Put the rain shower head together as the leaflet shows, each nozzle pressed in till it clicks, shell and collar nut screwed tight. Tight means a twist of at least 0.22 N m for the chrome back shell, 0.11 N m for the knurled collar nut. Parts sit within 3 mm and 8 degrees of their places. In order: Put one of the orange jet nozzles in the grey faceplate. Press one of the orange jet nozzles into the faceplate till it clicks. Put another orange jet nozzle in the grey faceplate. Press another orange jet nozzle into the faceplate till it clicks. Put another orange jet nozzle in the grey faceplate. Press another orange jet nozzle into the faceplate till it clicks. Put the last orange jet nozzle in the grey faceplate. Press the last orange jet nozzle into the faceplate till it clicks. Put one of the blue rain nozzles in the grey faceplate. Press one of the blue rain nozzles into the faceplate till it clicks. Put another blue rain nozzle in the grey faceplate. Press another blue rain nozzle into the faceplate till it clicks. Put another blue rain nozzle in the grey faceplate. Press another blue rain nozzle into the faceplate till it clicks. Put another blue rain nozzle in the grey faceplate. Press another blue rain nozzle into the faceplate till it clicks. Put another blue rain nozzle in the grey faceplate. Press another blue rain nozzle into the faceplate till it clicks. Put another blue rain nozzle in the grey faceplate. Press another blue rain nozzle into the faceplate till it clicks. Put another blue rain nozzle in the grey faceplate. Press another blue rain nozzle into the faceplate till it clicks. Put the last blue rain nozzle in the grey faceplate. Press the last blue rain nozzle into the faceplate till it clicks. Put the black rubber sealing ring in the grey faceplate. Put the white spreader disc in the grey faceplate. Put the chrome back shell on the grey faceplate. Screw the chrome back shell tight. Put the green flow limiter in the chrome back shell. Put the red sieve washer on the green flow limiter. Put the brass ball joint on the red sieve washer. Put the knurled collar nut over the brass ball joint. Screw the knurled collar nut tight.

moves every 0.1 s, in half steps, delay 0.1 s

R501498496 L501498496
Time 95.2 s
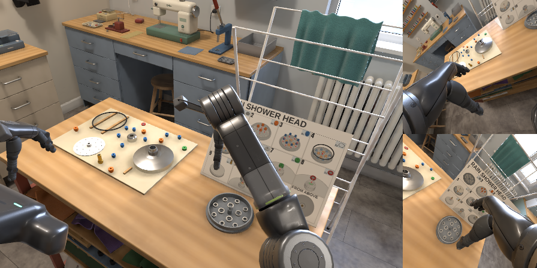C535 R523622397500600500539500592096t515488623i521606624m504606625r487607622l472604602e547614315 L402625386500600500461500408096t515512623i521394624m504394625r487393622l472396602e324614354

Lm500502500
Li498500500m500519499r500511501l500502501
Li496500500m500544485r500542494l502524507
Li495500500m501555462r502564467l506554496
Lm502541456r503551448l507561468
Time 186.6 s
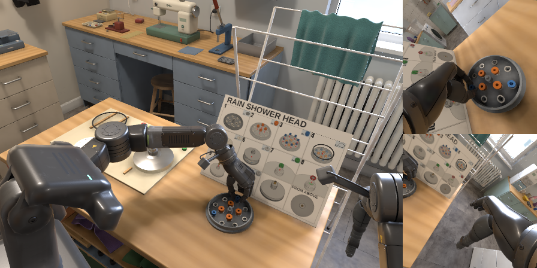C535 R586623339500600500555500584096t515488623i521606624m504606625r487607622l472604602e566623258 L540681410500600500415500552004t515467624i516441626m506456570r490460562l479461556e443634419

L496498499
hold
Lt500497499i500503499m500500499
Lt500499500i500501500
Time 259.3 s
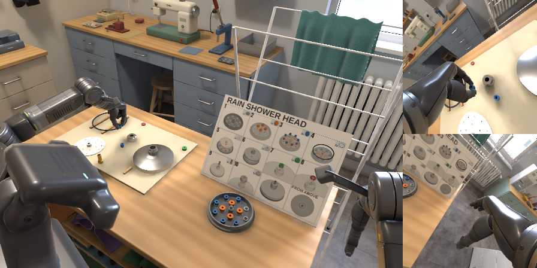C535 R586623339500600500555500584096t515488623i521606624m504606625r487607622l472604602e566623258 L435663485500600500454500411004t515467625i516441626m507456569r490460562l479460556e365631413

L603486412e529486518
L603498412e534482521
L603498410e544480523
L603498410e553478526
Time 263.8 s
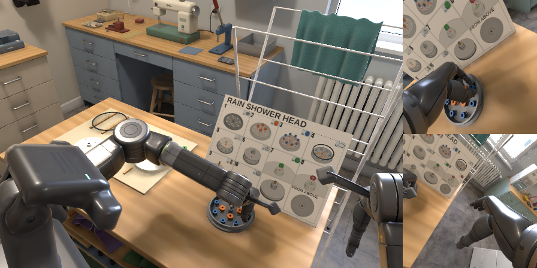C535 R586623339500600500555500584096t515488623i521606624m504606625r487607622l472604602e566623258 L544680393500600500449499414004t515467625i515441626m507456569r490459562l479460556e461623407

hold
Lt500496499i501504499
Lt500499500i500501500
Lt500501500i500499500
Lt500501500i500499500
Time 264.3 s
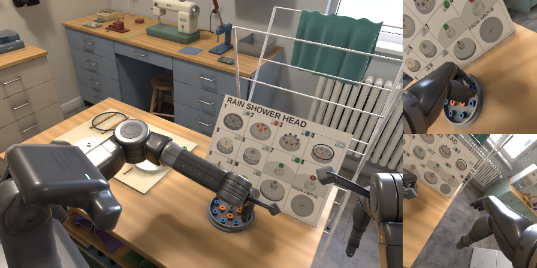C535 R586623339500600500555500584096t515488623i521606624m504606625r487607622l472604602e566623258 L544681393500600500449499414004t515467625i515440627m507456569r490459562l479460556e461623407

Lt500502500i500498500
Lt500503500i499497500
Lt500505499i499494499m500500501r500500501l500500501
Lt500503500m500500502r500500502l500500502
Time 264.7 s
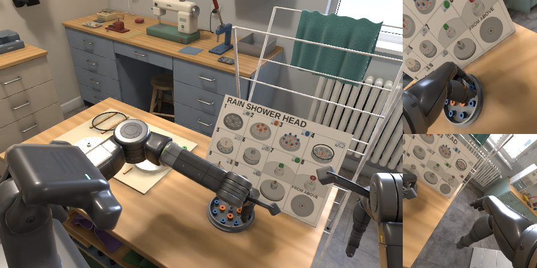C535 R586623339500600500555500584096t515488623i521606624m504606625r487607622l472604602e566623258 L544681393500600499449499414008t515470625i515438627m507456569r490459562l478460556e461623407

Lt500501500i500497499m500501503
Lm500501503r500500502l500500502
Li500501500m500500502r500500502
L496492499m500500502l501500501
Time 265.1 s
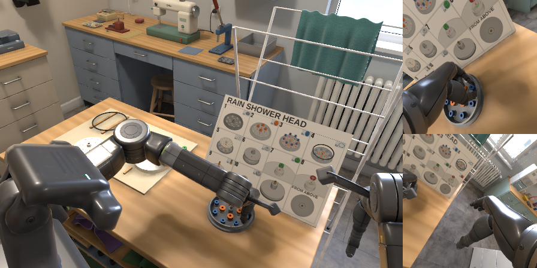C535 R586623339500600500555500584096t515488623i521606624m504606625r487607622l472604602e566623258 L544681393500600500449499414011t515472625i515434625m507457573r490459564l478460558e461623407

L496484499l501500501
L491478496r500501501
L485478494
L487486495502502500500
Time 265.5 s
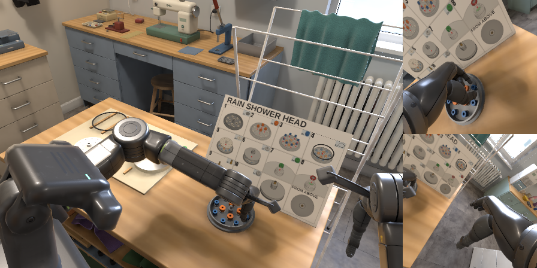C535 R586623339500600500555500584096t515488623i521606624m504606625r487607622l472604602e566623258 L543677392500600500449499414011t515472625i515435626m507457574r490460566l479461559e460621407

hold
L498498500500500500500
hold
hold
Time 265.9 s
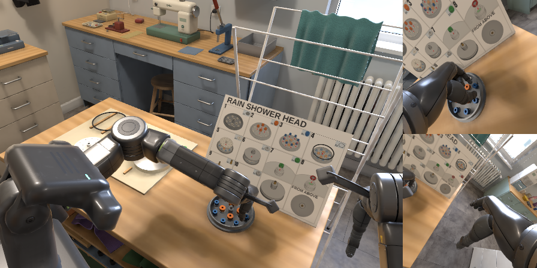C535 R586623339500600500555500584096t515488623i521606624m504606625r487607622l472604602e566623258 L543677392500600500449500414011t515472625i515435626m507457574r490460566l479461559e459621407

hold
Lt500493500i500506500
hold
Lt500493500i501506500
Lt500494500i501507500
Lt500494500i501506500
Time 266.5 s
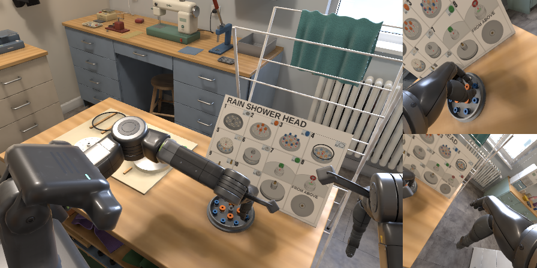C535 R586623339500600500555500584096t515488623i521606624m504606625r487607622l472604602e566623258 L543677392500600500449500414000t515464625i516442626m507457574r490460566l479461559e460621407

Lt500494499i501507499
L496498501
L496502501t501493498i501508498m500500499r500500499l500500499
L498508501t501489496i502511496m500500497r500500497l500500497
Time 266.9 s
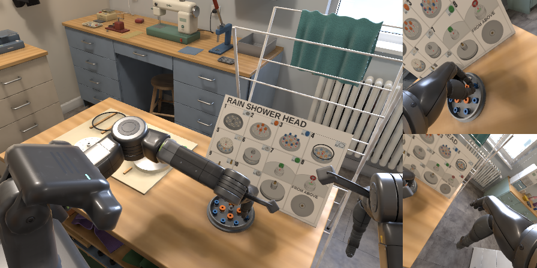C535 R586623339500600500555500584096t515488623i521606624m504606625r487607622l472604602e566623258 L543677392500600500449500414000t515459624i517447626m507457574r490460566l479461559e459621407

L498512500t501495498i501505498l501500497
L496514501m500500497r500500497
L494520500t500495499m500500497r500500497l500499498
L494522500r500499498e502506500
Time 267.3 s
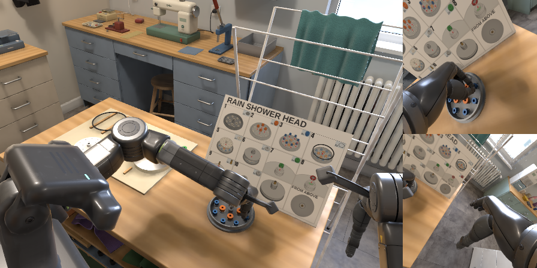C535 R586623339500600500555500584096t515488623i521606624m504606625r487607622l472604602e566623258 L543678392501600500449501414000t515460624i517449625m507457571r490460563l479460556e459622408

Lt500495498m500499498
L494520499i500502500r500499499
hold
Lt501495498
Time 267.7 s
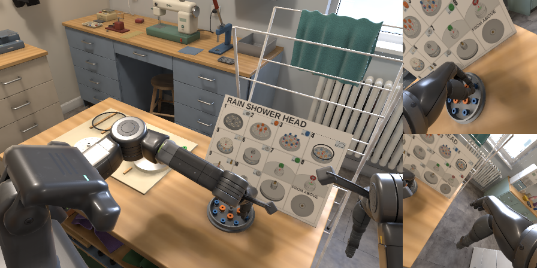C535 R586623339500600500555500584096t515488623i521606624m504606625r487607622l472604602e566623258 L543678392501600501449501414000t515461624i517450625m507456568r490459561l478459555e459621408

L495516497t500497499i500499500
L497506497t500504500i499491501m500501503r500500502l500500501
L497490497t500512500i498483501m499501505r500501505l500500502
L497470497500498502500t500514500i498482501m499500505
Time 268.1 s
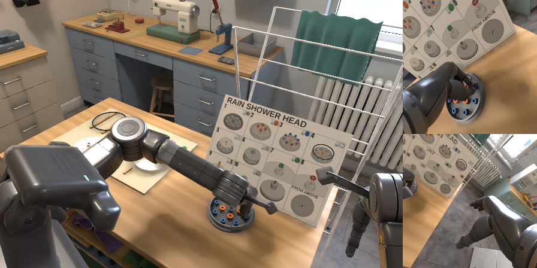C535 R586623339500600500555500584096t515488623i521606624m504606625r487607622l472604602e566623258 L543678392500600500449500414000t515465624i516444625m507457571r490460563l478459556e459621407

L489444503500494500500t500510500i498485500m500500502l500500502
L474426514500492500500i499494500m500500502
L448430536500490500500i500498500m500500501r500500501e455464522
L419452560500488500500e426470539
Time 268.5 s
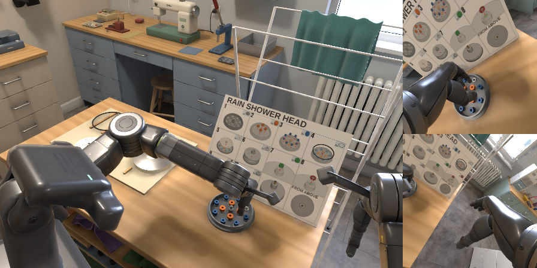C535 R586623339500600500555500584096t515488623i521606624m504606625r487607622l472604602e566623258 L540667394500600500452500412016t515475624i515430626m506457574r490460565l478460558e455615409

L398474577500488500500l501501501e402486552
L390488584500488500500t500499500e394502552
L388496585500488502500e387506546
L388498583500488502500l500501501e388508536
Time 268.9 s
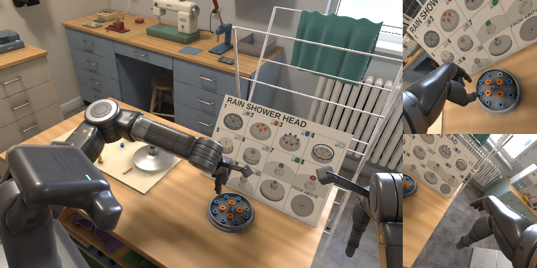C535 R586623339500600500555500584096t515488623i521606624m504606625r487607622l472604602e566623258 L519662410500600500460501408016t515475624i515430626m506456574r490460566l479460559e433613420

L388500583500488502500e384514528
L388498585500488500500e382516520
L386498585500488500500e384520510
L388498585500488500500e386522502
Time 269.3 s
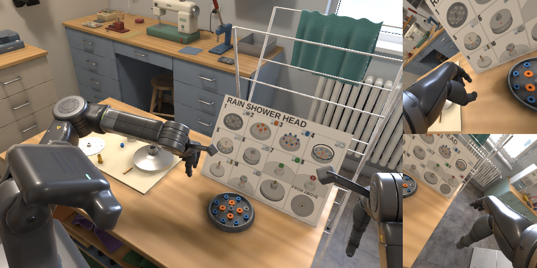C535 R586623339500600500555500584096t515488623i521606624m504606625r487607622l472604602e566623258 L496662428500600500468500405016t515474624i515430626m506456574r490460566l478461560e408617424

L388498585500486502500e390524493
L391498582500488502500e398526487
L388500583500488500500e402530481
L388498583502488500500e409530475
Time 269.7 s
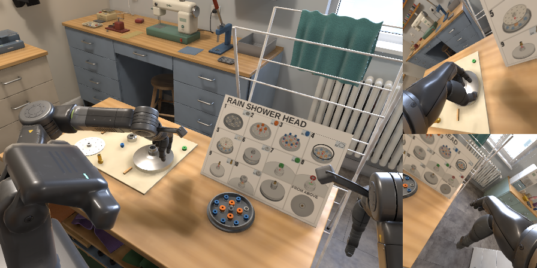C535 R586623339500600500555500584096t515488623i521606624m504606625r487607622l472604602e566623258 L470662448500600499478499403016t515474624i515430626m506456574r490460566l478461560e385622422

L388496583502488500500e418528473
L391498582500488500500e431526472
L393502580500488500500
L396508577500488500500
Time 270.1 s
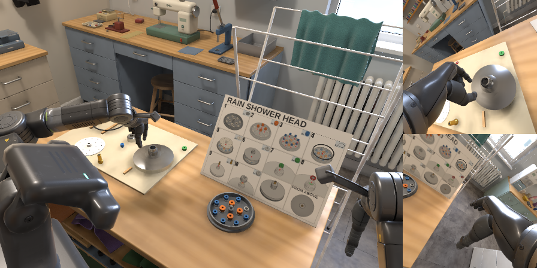C535 R586623339500600500555500584096t515488623i521606624m504606625r487607622l472604602e566623258 L450662463500600499485499401016t515474624i515430626m506456574r490460566l478461560e369628416

L411522566501488502500
L434538549502486500500
L457546530502488500500
L481544512
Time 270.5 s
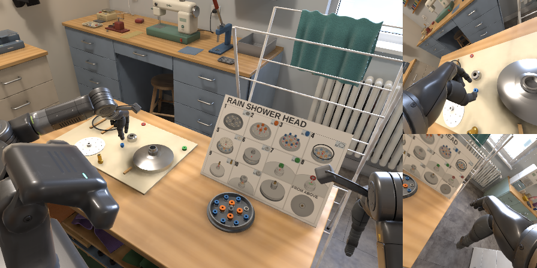C535 R586623339500600500555500584096t515488623i521606624m504606625r487607622l472604602e566623258 L433669476500600499494499400016t515474624i515430626m506456574r490460566l478461560e363632412

L494532500
L499514498500498500500
hold
hold
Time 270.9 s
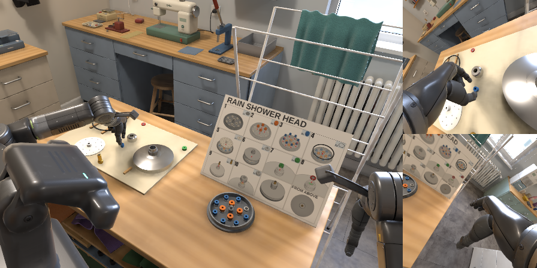C535 R586623339500600500555500584096t515488623i521606624m504606625r487607622l472604602e566623258 L432674478500600499496499400016t515474624i515430626m506456574r490460566l478461560e363633412

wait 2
L501496496
L503496495
hold
L503496497
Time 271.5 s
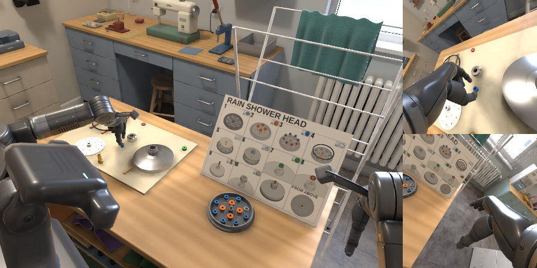C535 R586623339500600500555500584096t515488623i521606624m504606625r487607622l472604602e566623258 L432674477500600500496500400016t515474624i515430626m506456574r490460566l478461560e363633412

hold
hold
hold
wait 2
L496514499
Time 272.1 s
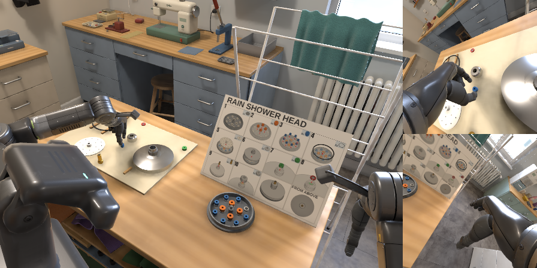C535 R586623339500600500555500584096t515488623i521606624m504606625r487607622l472604602e566623258 L432674477500600500496500400016t515474624i515430626m506456574r490460566l478461560e363633412

L492528498
L494530499
L499518498
L500508498
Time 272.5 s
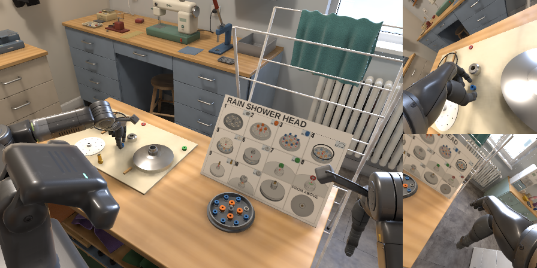C535 R586623339500600500555500584096t515488623i521606624m504606625r487607622l472604602e566623258 L432680477500600499496499400016t515474624i515430626m506456574r490460566l478461560e362634412

hold
L499498498
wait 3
Lt500495500i500505500
hold
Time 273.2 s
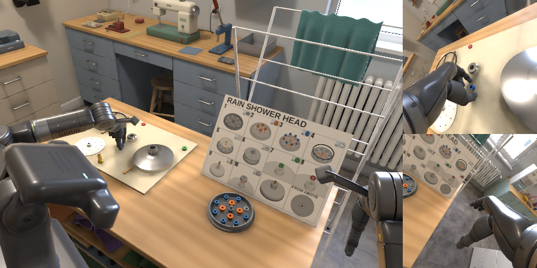C535 R586623339500600500555500584096t515488623i521606624m504606625r487607622l472604602e566623258 L431680477500600500497500400012t515472624i515433626m506456574r490460566l478461560e362634412

Li500505500
Lt500496500i500505500
Li500505500
Lt500496500i500505500
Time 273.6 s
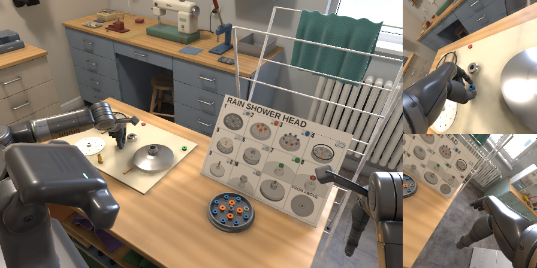C535 R586623339500600500555500584096t515488623i521606624m504606625r487607622l472604602e566623258 L431680477500600500497500400006t515468624i515438626m506456574r490460566l478461560e362634412

Lt500496500i501505500
Lt500499499i500502499
Lt501497499i501505498m500500498r500499498l501499499
Lm500500497r500500497l501499498
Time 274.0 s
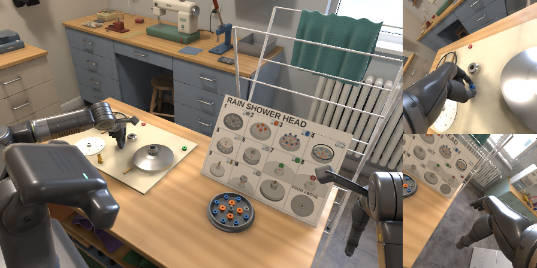C535 R586623339500600500555500584096t515488623i521606624m504606625r487607622l472604602e566623258 L431680477500600500497500400004t515467624i516440626m506456574r490460566l479461559e362634412

L500486498t501495499i501505499m500500497l501500497
L500468498t500495499m500500497r500500497l500500498
L503444495
L513426489502498500500
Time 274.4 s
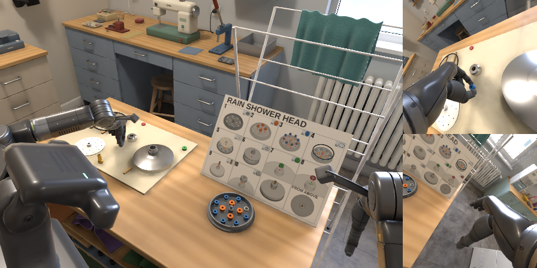C535 R586623339500600500555500584096t515488623i521606624m504606625r487607622l472604602e566623258 L432675477500600500497500400004t515467624i516441626m506456570r490460562l479460557e362633412

L538424472
Re500500498 L570436452500498500500e543470525
L594456437500498500500e558464531
L606476430500496500500e572464533
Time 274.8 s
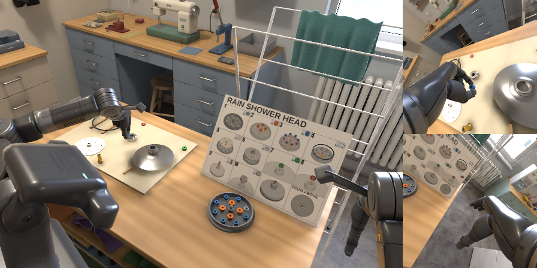C535 R586623339500600500555500584096t515488623i521606624m504606625r487607622l472604602e566623258 L444662469500600500498500400004t515467624i516441626m506456570r490460562l479460556e370628416

L609494426e580470533
L609500426500496500500e589470531
L609498426e598470527
L610496425500498500500e606472521
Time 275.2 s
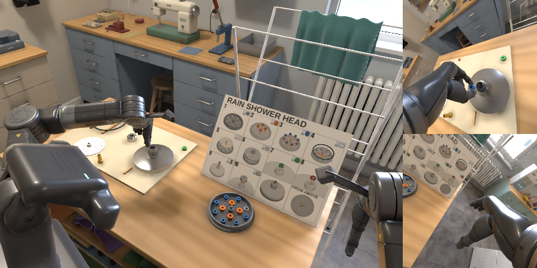C535 R586623339500600500555500584096t515488623i521606624m504606625r487607622l472604602e566623258 L467662454500600501501501400004t515467624i516441626m506456570r490460562l479460556e388621423

L609496426498498500500e612474514
L609498428498498500500e616476507
L607498428500498500500e616480498
L607498426500496500500e622484490
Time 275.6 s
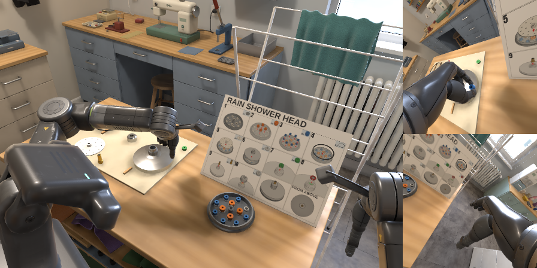C535 R586623339500600500555500584096t515488623i521606624m504606625r487607622l472604602e566623258 L493661437499600500503500400004t515467624i516441626m506456570r490460562l479460556e412616424

L609496428e623484479
L609498428500498498500
L609498428500498498500
L607498426e620488448
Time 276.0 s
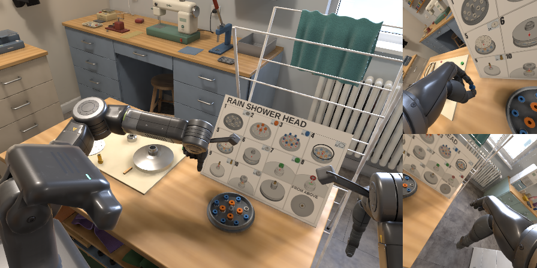C535 R586623339500600500555500584096t515488623i521606624m504606625r487607622l472604602e566623258 L513661424500600500505500400004t515467624i516441626m506456570r490460562l479460556e438614418

L605498427500496500500e616478434
L607498428e616488424
L602510433500498498500e601508426
L589524440500498498500e593520426
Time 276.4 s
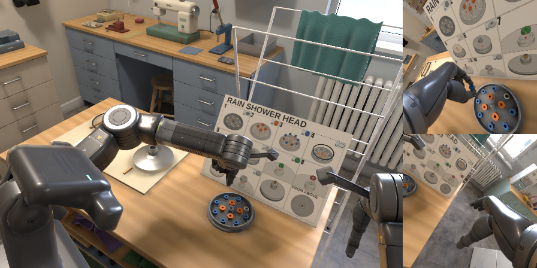C535 R587623339500600500555500584096t515488623i521606624m504606625r487607622l472604602e566623257 L536662409499600500507500400004t515467624i516441626m506456570r490460562l479460556e461612403

L567544455500496498500
L537554474t501495499i500505499m500500499r500499499l500500499
L515552491
L502540499
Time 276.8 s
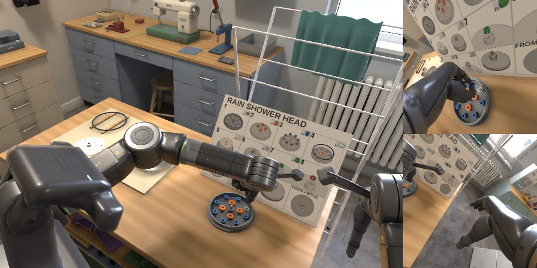C535 R587623339500600500555500584096t515488623i521606624m504606625r487607622l472604602e566623258 L546673402500600500509500400004t515467624i515441626m506456569r490459561l478460556e471619395

L498524500
L496508499500498500500
hold
hold
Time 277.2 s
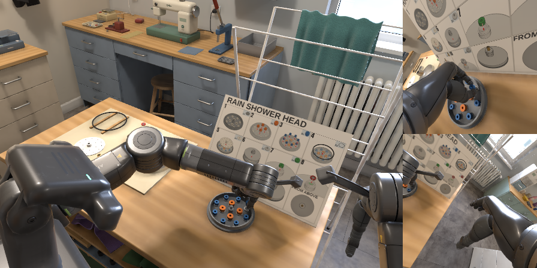C535 R586623339500600500555500584096t515488623i521606624m504606625r487607622l472604602e566623258 L546676402500600500510500400004t515467625i515441626m506456569r490459561l478460556e472621395

hold
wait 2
L493498502
hold
hold
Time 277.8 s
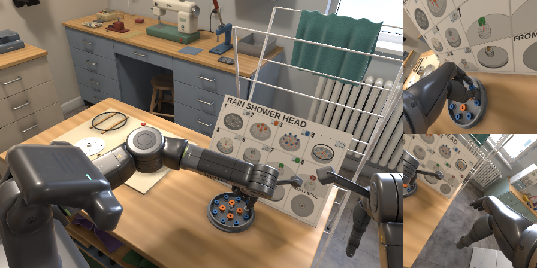C535 R586623339500600500555500584096t515488623i521606624m504606625r487607622l472604602e566623258 L546676402500600500510500400004t515467625i515441626m506456569r490459561l478460556e471621396

hold
hold
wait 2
L498508501
L498516501
